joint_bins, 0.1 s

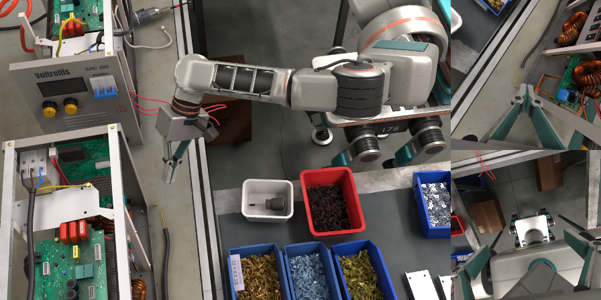R joints 169 3 -75 75 -97 150 -149, 368 21 440, -7 0 -100, 0 -100 0, 144. L joints -16 136 40 93 -115 86 129, 743 481 147, 34 39 -86, 83 32 47, 0. Torso joints 109. Camera 649 1130 1223, -4 -55 -84, -99 12 -4

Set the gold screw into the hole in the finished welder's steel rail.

128 128 128 128 128 128 128 255 129 127 125 134 123 123 123 8 128
